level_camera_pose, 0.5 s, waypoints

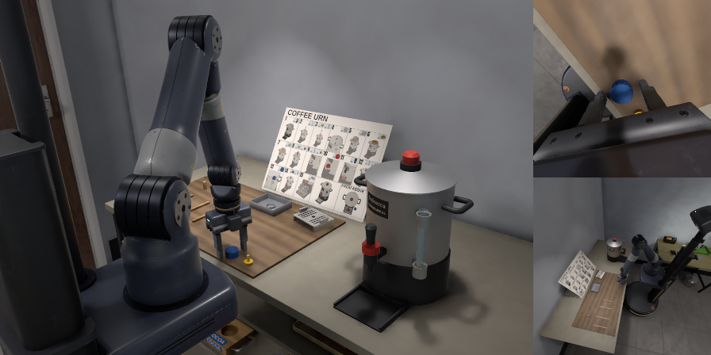R -131 655 1111, 0 100 0, 86 0 50, 60. Base. Camera 1460, -2 38 93, 100 6 0
R467664528500600500586500550060 B500500500

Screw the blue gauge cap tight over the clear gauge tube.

R467664528500600500586500550017
